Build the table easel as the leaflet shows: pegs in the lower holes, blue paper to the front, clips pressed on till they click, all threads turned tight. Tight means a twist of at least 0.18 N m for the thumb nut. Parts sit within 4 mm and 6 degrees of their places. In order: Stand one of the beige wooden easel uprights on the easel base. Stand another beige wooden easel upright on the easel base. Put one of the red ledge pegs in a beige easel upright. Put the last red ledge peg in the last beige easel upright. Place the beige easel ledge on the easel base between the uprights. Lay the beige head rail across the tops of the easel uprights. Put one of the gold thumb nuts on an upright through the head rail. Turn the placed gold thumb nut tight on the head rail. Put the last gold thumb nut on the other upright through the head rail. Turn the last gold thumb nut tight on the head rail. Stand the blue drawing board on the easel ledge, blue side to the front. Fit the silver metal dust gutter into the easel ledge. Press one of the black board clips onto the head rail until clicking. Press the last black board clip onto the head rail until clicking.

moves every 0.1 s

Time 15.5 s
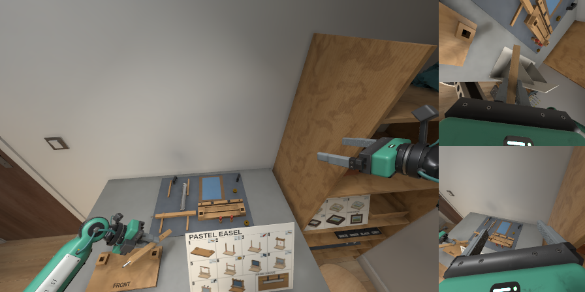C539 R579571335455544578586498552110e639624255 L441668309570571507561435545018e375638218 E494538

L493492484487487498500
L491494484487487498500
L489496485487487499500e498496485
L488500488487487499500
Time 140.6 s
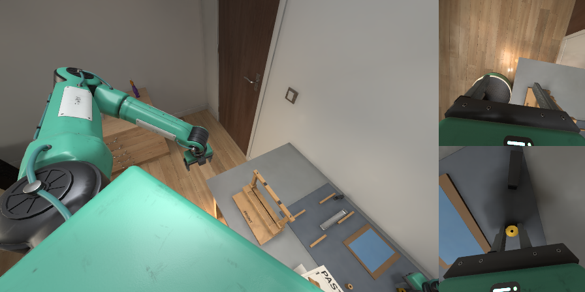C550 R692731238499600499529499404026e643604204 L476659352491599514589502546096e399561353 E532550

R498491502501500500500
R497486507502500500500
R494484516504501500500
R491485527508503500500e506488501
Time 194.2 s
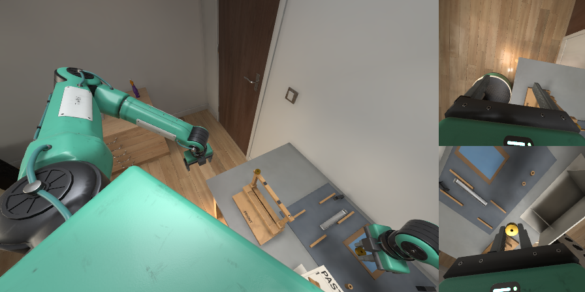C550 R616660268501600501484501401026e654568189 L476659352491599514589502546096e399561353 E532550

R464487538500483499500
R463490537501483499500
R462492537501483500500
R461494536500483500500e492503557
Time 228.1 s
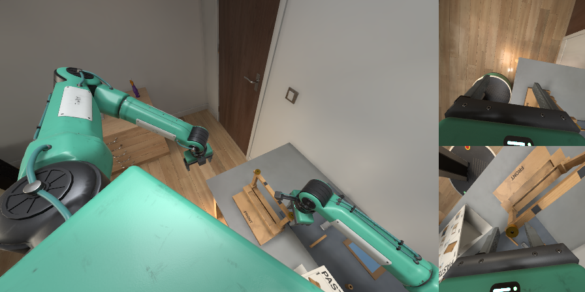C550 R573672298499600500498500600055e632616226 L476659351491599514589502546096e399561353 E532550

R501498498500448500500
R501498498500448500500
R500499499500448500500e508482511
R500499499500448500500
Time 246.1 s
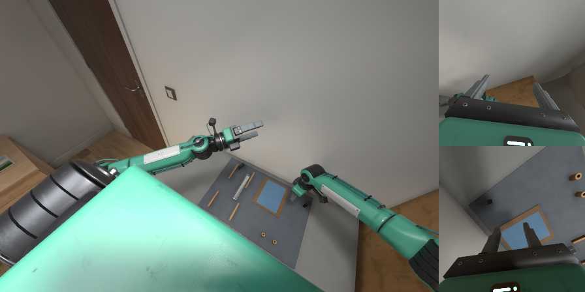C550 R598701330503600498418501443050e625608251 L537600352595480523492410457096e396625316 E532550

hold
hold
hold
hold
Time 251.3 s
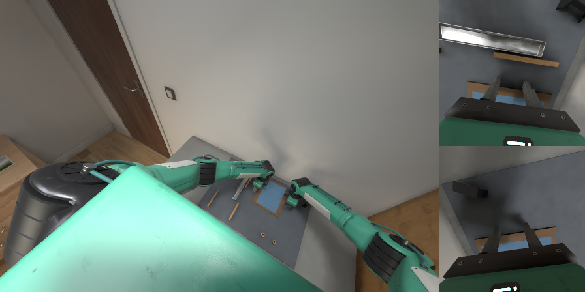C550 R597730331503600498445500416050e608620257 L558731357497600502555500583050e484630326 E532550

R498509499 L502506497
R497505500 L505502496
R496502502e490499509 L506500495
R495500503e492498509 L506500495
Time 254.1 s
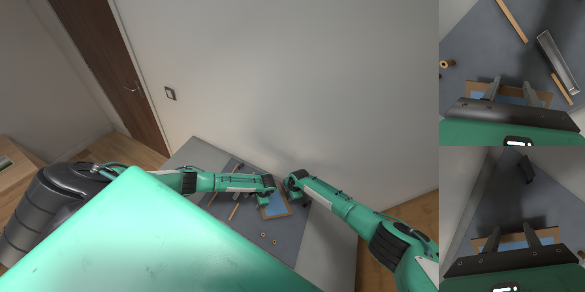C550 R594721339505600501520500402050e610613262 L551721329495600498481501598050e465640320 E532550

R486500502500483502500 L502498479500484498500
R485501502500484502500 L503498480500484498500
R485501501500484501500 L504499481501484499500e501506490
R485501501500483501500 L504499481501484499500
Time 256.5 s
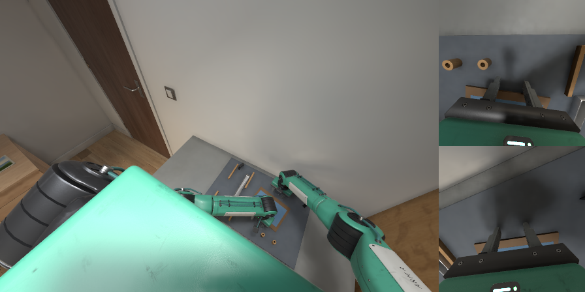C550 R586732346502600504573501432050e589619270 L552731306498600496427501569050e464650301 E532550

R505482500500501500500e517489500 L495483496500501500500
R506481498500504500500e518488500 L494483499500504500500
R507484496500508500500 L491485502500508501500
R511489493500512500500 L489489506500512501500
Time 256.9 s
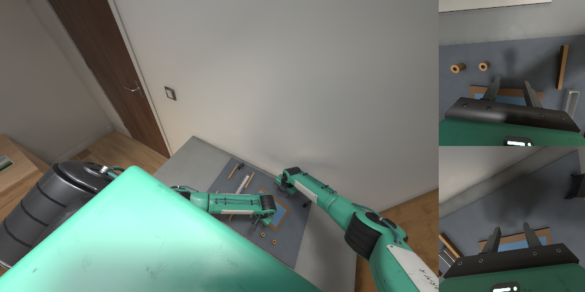C550 R589725346502600503567501426050e598615269 L548724307496600496433500575050e460649304 E532550

R512493490500515500500 L488493509500515500500e491493518
R511495486500517500500 L489495513500517500500
R510496484500518500500 L490497516500518500500
R509497483500518500500 L491497517500518500500
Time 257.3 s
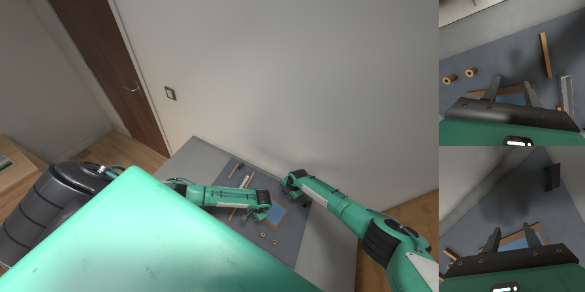C550 R594723341503600503549501413050e606614264 L544723312496600497452501588050e456646311 E532550

R508497482500518500500 L493497517500518500500
R506498482500518500500 L494497517499518500500
R505498482500518500500 L496497518500518500500
R504497481500518500500e513498489 L497497518500518500500
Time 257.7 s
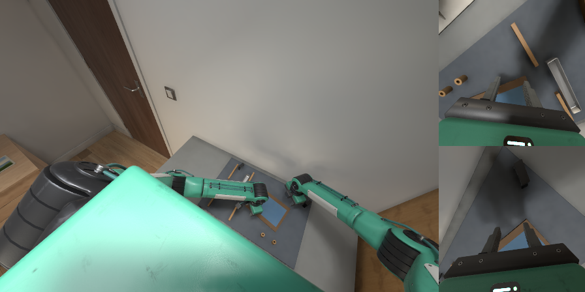C550 R597722333504600502520501402050e613614258 L542722321496600499481501598050e454643318 E532550

R503497481500518501500e513498489 L498497518500518500500
R502497482500518500500 L499497519500518500500
R500498481500519500500 L500497519500518500500
R498497481500519500500 L502497519500518500500
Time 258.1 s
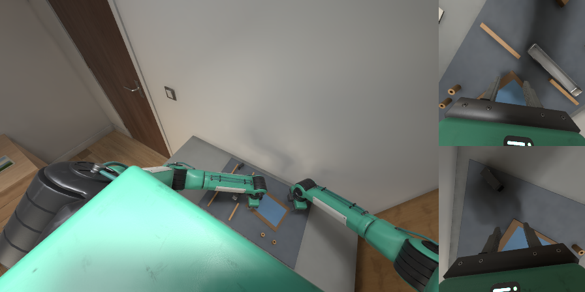C550 R598721325504600501492501400050e619613252 L542721329495600500508501600050e455638324 E532550

R498498481500518500500 L503498518500518500500
R497498482500518500500 L505497519500518500500
R495498482500518501500 L506497517500518500500
R494498483500518501500 L507497517500518500500
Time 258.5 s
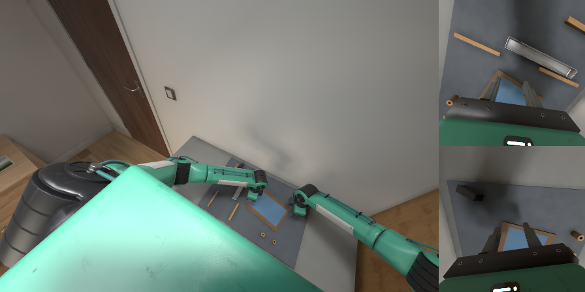C550 R596720318503600500465501406050e623614246 L544720337495600501535501594050e458634329 E532550

R493498483499518500500 L508497517500518500500
R492498483499518500500e503502492 L509498517501518499500
R491499485500517500500e503502492 L510498516501518499500
R491499487500516500500 L509499513500516500500
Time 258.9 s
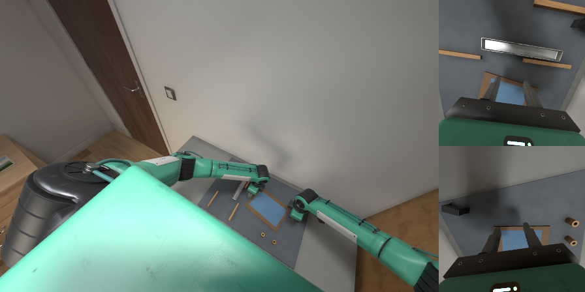C550 R593720311503600498442500419050e625615241 L548720345497600503559500581050e463631332 E532550

R492500489500514500500 L509499511500513500500
R494500492500509500500 L506499507500509500500
R495500495500505500500 L504499504500506500500
R497499498500503500500 L501499501
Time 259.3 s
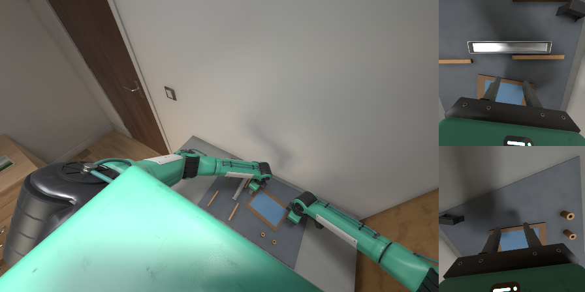C550 R591720308502600498433500426050e625617238 L551720347497600503568500573050e467629334 E532550

hold
hold
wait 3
L499500500
hold
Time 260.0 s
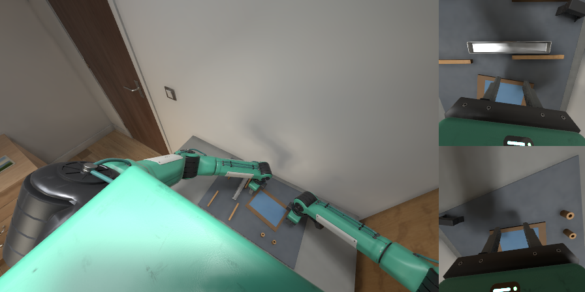C550 R591720308502600498432500427050e625617238 L551720348497600503568500573050e467629334 E532550

hold
hold
R499499499e497505497
Re492516489
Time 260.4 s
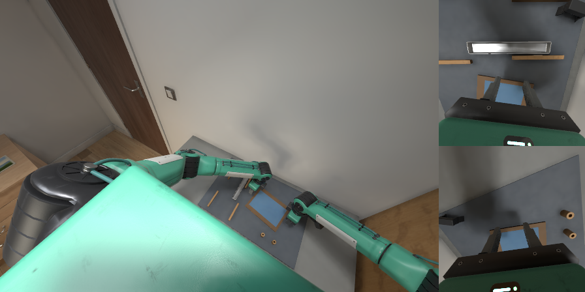C550 R591720309502600498432500427050e625618238 L551720348497600503568500573050e467629333 E532550

Re487523483
R499500498e484525482
R498499499e482525483
Re480525485
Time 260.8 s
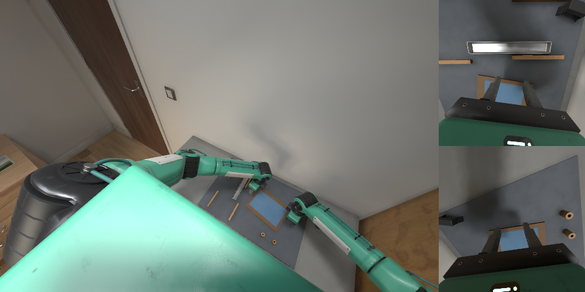C550 R591720308502600498432500427050e619628230 L551720348497600503568500573050e467629334 E532550

R498500500500499500500e478524486
Re476523487
Re474521488
R498499499e472520490
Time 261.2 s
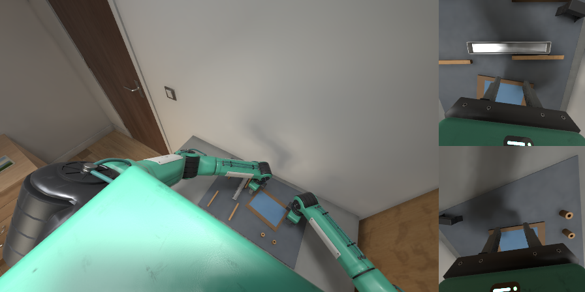C550 R591720308502600497432500427050e609638223 L551720348497600503568500573050e467629334 E532550

Re471520491 L499499499
Re470519493
Re476513497
hold
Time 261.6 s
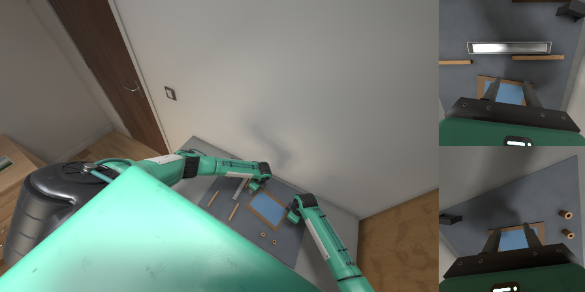C550 R591720308502600497432500427050e598645220 L551720348497600503568500573050e467629334 E532550

hold
R500504499 L499504499
R500509499 L499509499
R500515500501501500500 L498515499500501499500
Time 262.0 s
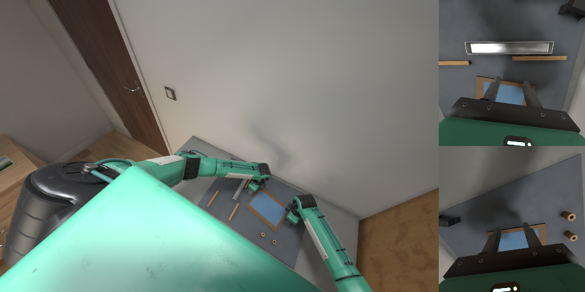C550 R591723308503600498432500427050e597646220 L551723348497600502568500573050e468630333 E532550

R501518500 L497518499
R501518500 L497518499
R500515500 L499515499
R499511500 L500511498
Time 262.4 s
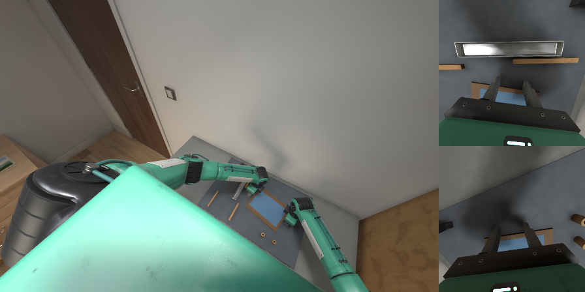C550 R592731309503600498431500427050e595646221 L550731347498600502569500572050e470632330 E532550

R497507501 L501508497
R496503503 L503504496
R494501505 L505501495
R494501505 L505500495
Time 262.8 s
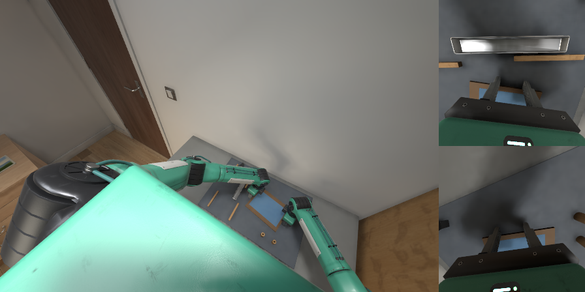C550 R591732310503600498432500427050e594646224 L552732347497600503569500572050e473632329 E532550

R495501504 L504500496500500499500
hold
hold
R495500504 L503499496
R495498504 L503497496
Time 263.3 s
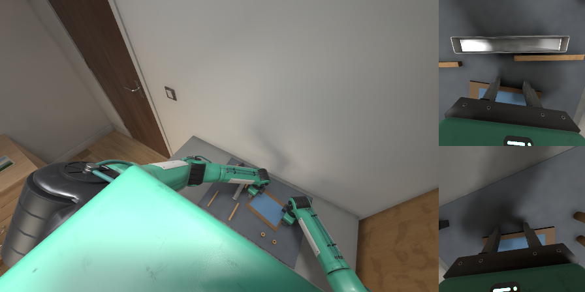C550 R591732310503600497431500427050e593646225 L552732347497600503569500573050e473632328 E532550

R495493503 L503493495e500497504
R495488503 L504487495
R496483503502500500500 L504482495500500498500
R496479503503499500500 L504478495501500497500
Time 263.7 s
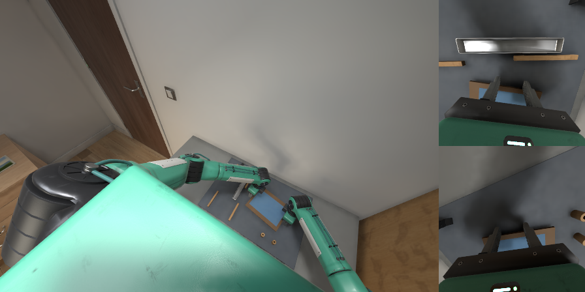C550 R590729310504600497431501427050e594646223 L551728346497600504569499573050e471631330 E532550

R496474504506499498500 L504473496503500496500
R497470505508499497500 L505467496506500494500
R498465507511498495500 L505461497509499492500
R498461508513498493500 L505457497511499491500
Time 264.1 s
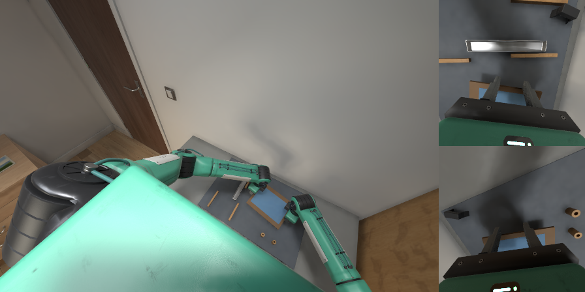C550 R591717311510599507433512427050e598646217 L551716347503599514567488573050e462629335 E532550

R498459507514498493500 L504455496511499490500
R497458507515497493500 L504455496511499490500
R497458507515497492500 L504455496512499490500
R497458507514498492500 L504455496512499490500
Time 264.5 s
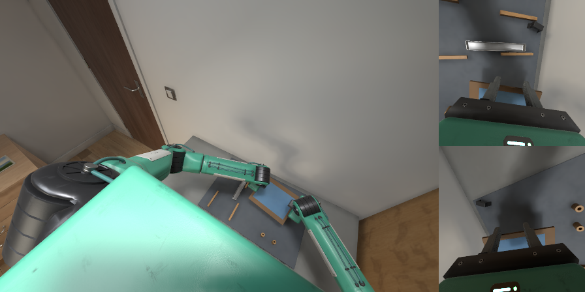C550 R593700313523594526438534430050e602645209 L552697348515593532562466570050e453626339 E532550

R496457507514497492500 L503454495511499489500e487493508
R496456507514497492500 L503454495511499489500
R495455506514497492500 L503455494512500489500
R495455505514497492500 L502454494512500489500
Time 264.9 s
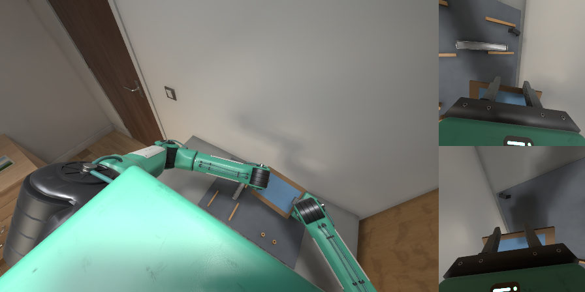C550 R593682315534584543445555437050e605644204 L551679348525583549555445564050e447623341 E532550

R494455505514497492500 L502454493512500489500
R494454504514497492500 L502455493512500489500
R493454504514497492500 L501455493511500489500
R492454504514496491500 L500455493511500489500
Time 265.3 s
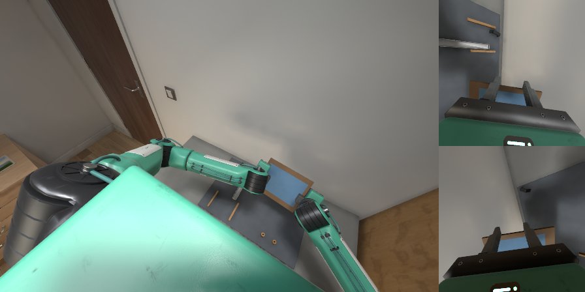C550 R594664316544569558455572448050e607643201 L550660347534569564544428553050e443622343 E532550

R491454503514496491500 L500455493512500489500e497494504
R490453502514497491500 L500455492512501489500e498493505
R489453501514497491500 L499455491512501488500e497494504
R488454501513496491500 L497456490512501488500e497496503
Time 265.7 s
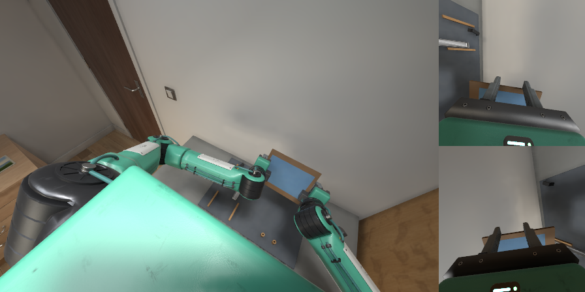C550 R592645316552550569467587462050e608642200 L548642346541550576532414539050e441620344 E532550

R486454499513496491500 L495456489512502489500
R484456498513497491500 L494457488512502489500
R482461497512497492500 L494463488510502490500
R483467497510497493500 L494469488509502491500
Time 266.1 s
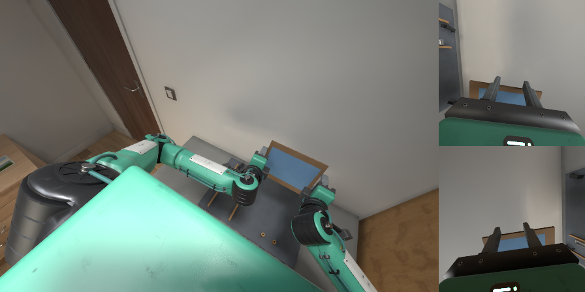C550 R589627315557530577480595477050e608642201 L543626344546530584519405524050e439618345 E532550

R485476498507497495500 L497477489506502494500
R488485499505497497500 L500485491504502496500
R490492500 L503492493502503497500e501497503
hold
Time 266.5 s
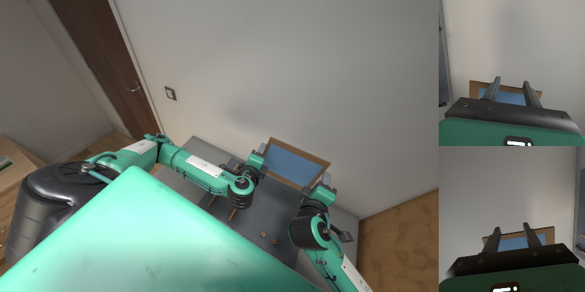C550 R587621314558522578485598484050e607643202 L541619343547522586514402517050e438618345 E532550

hold
hold
B499501500
B495506500
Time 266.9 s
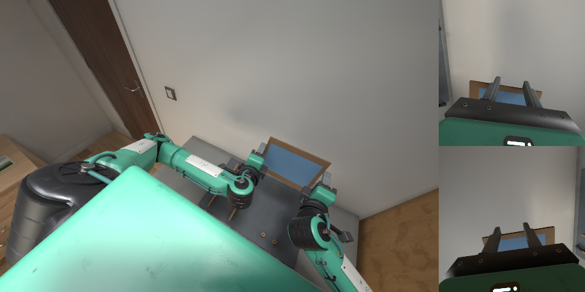C550 R587621313558521578485598484050e607643202 L541619343547522586514402517050e438617345 E532550

B489513500
B484521500
B479527500
B474533499
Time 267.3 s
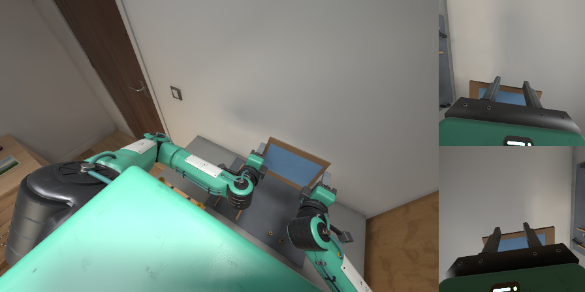C550 R586620313558521579485598484050e608643202 L540619342547521586513402517050e439618346 E532550

B469538499
L504498494 B465543500
B462547500
B460550500
